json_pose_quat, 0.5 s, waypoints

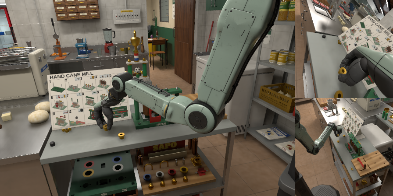R 628 129 46, 0 0 -100, 98 19 0, 20, tips 20 35 148, 30 75 150, 8 75 150, -13 49 71. Camera -122 492 515, 71 -59 -39, -66 -75 -5
{"arm": {"position": [0.628, 0.129, 0.046], "rotation": [0.001, 0.638, 0.770, 0.002], "gripper": 0.020, "thumb": [0.020, 0.035, 0.148], "index": [0.030, 0.075, 0.150], "middle": [0.008, 0.075, 0.150], "ring": [-0.013, 0.049, 0.071]}}

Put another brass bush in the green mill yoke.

{"arm": {"position": [0.624, 0.057, 0.134], "rotation": [-0.002, 0.712, 0.702, -0.001], "gripper": 0.005, "thumb": [0.021, 0.053, 0.143], "index": [0.030, 0.065, 0.148], "middle": [0.007, 0.066, 0.147], "ring": [-0.013, 0.051, 0.067]}}
